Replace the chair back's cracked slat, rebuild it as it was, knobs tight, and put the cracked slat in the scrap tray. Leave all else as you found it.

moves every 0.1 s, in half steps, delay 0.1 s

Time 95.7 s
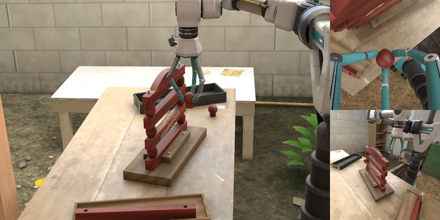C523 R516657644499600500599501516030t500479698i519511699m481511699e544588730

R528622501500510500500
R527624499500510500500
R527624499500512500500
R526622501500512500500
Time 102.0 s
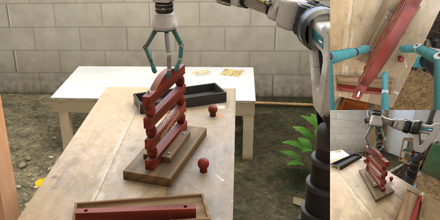C523 R497641674500600500594500465070t500458699i536521699m464521700e556587741

R503530497
R503514497
hold
Rt500503500i498499500m503498500
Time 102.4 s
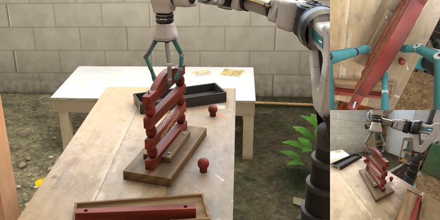C523 R497650674500600500594500465070t500458699i536521699m464521700e557590742

Rt500508500i493496500m507496500
Rt500512500i490494500m511494500
Rt500512500i490494500m511494500
Rt500512500i490494500m511494500
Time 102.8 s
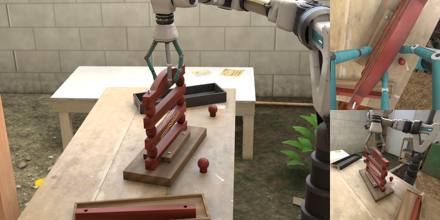C523 R497650674500600500594500465059t500464699i531518699m469518700e557590742

Rt500512500i490494500m511493500
Rt500501500i498499500m502498500
Rt500514495i483490494m517489493
Rt500529488i467479483m533479482
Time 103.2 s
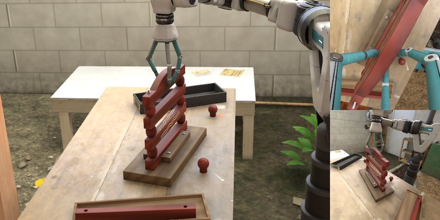C523 R497650674500600500594500465033t500476700i520512700m482512700e557590742

Rt500539483i458473476m542473475
Rt500540482i473474483m528473482
Rt500540483i468474480m532473480
hold
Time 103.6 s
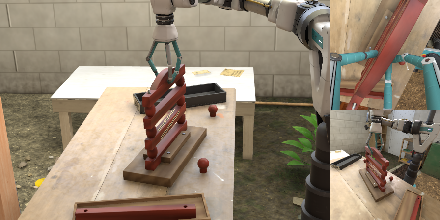C523 R497650674500600500594500465017t500478698i505511694m497511694e557590742

Rt500539484
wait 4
R501492498
hold
hold
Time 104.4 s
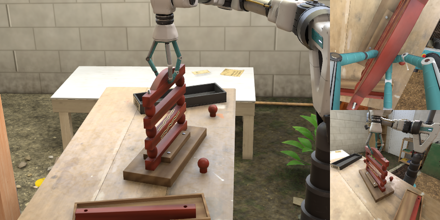C523 R497650674500600500594500465017t500479698i504511695m497511695e557590742

R503496497
Ri468473479m531472478
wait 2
R503490497
R503482500
R501474498
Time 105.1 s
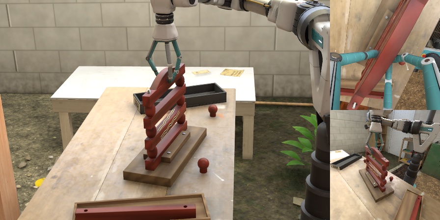C523 R497649674500600500594500465017t500478698i504511695m497511695e557590742

R504470498
R503466497
R503468497
R501476498
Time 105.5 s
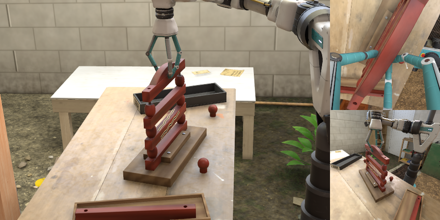C523 R497645674500600500594500465017t500478698i504511695m497511695e557589742

R503486497
hold
hold
hold
